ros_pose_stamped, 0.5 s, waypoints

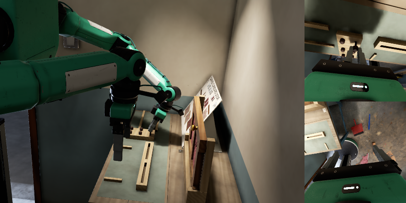R 480 -299 1138, 0 0 -100, 0 -100 0, 110. L 514 378 862, -41 0 -91, 0 -100 0, 15. Base. Camera 585 -981 1519, -5 93 -35, 99 8 7
right_pose: {position: {x: 0.4798, y: -0.2994, z: 1.1385}, orientation: {x: -1.000, y: 0.000, z: 0.001, w: 0.000}}
right_gripper: {position: 0.1100}
left_pose: {position: {x: 0.5137, y: 0.3783, z: 0.8622}, orientation: {x: -0.978, y: 0.002, z: 0.210, w: 0.001}}
left_gripper: {position: 0.0147}
base: {forward: 0.0000, left: 0.0000, turn_left: 0.000}

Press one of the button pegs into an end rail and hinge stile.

right_pose: {position: {x: 0.4798, y: -0.2995, z: 1.1385}, orientation: {x: -1.000, y: 0.000, z: 0.001, w: 0.000}}
left_pose: {position: {x: 0.5286, y: 0.3132, z: 0.8937}, orientation: {x: -0.995, y: 0.002, z: 0.099, w: -0.001}}
left_gripper: {position: 0.0000}
base: {forward: 0.0000, left: 0.0001, turn_left: 0.000}
